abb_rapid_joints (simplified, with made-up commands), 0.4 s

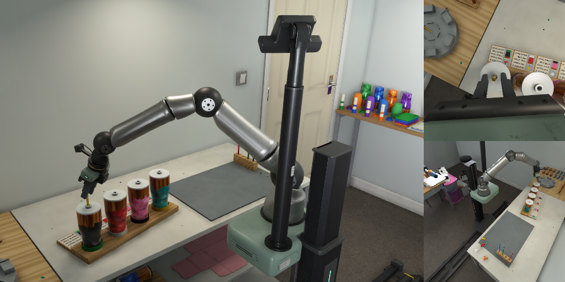R joints -47 43 10 76 -23 42 37, 490 539 251, 34 20 -92, 50 -86 0, 26. Torso joints 586. Base. Camera -766 1060 986, 70 -61 -38, -65 -76 2
MoveAbsJ [-46.9,42.6,9.8,75.9,-23.0,42.1,37.1], v10, fine, tool0;
g_MoveTo 26.2;
Set_torso [586.4];
Set_base [0.0,0.0,0.0];

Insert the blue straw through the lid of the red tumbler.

MoveAbsJ [-42.4,34.4,11.0,81.5,-20.7,44.0,33.5], v200, fine, tool0;
